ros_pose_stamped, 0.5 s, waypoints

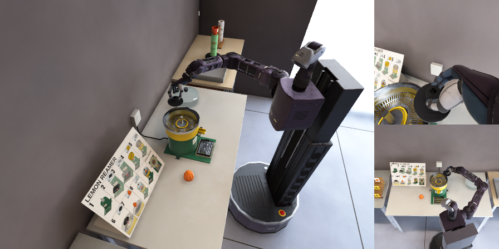R 620 -187 1025, 16 61 -77, 97 -25 1, 26, tips 13 18 105, 20 57 106, 5 57 105, -9 35 47, -18 35 43. Base. Camera 600 804 1823, -3 -70 -72, -100 6 -2
pose: {position: {x: 0.6202, y: -0.1870, z: 1.0254}, orientation: {x: -0.744, y: -0.576, z: -0.269, w: 0.204}}
gripper: {position: 0.0263}
thumb: {thumb_x: 0.0126, thumb_y: 0.0182, thumb_z: 0.1045}
index: {index_x: 0.0199, index_y: 0.0570, index_z: 0.1058}
middle: {middle_x: 0.0054, middle_y: 0.0572, middle_z: 0.1050}
ring: {ring_x: -0.0086, ring_y: 0.0354, ring_z: 0.0472}
little: {little_x: -0.0181, little_y: 0.0351, little_z: 0.0428}
base: {forward: 0.0000, left: 0.0000, turn_left: 0.000}

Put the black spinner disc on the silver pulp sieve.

pose: {position: {x: 0.5928, y: -0.0811, z: 1.0145}, orientation: {x: -0.603, y: -0.723, z: -0.218, w: 0.258}}
gripper: {position: 0.0117}
thumb: {thumb_x: 0.0136, thumb_y: 0.0290, thumb_z: 0.1017}
index: {index_x: 0.0191, index_y: 0.0509, index_z: 0.1045}
middle: {middle_x: 0.0053, middle_y: 0.0520, middle_z: 0.1032}
ring: {ring_x: -0.0087, ring_y: 0.0355, ring_z: 0.0469}
little: {little_x: -0.0177, little_y: 0.0351, little_z: 0.0428}
